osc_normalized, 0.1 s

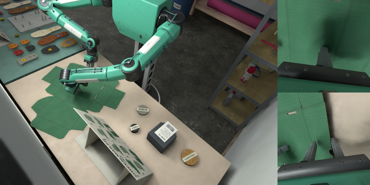R 386 -171 29, 32 6 -94, -93 -19 -33, 41. L 562 -102 16, -35 -6 -93, 91 19 -36, 0. Base. Camera 1065 580 987, -58 -29 -76, -55 83 11

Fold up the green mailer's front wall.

[0.020, 0.004, 0.042, 0.000, 0.000, 0.000, 0.27, 0.000, 0.000, 0.000, 0.000, 0.000, 0.000, 1.00, 0.000, 0.000, 0.000]
